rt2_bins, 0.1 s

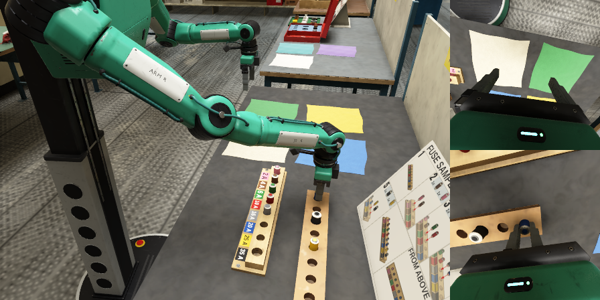R 682 -35 845, -1 0 -100, 15 99 0, 20. L 428 459 1022, 1 0 -100, 16 99 0, 110. Base. Camera 501 -901 1555, -11 84 -54, 99 12 -3

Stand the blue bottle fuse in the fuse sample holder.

0 128 128 137 128 128 128 218 128 128 128 128 128 128 0 128 128 128
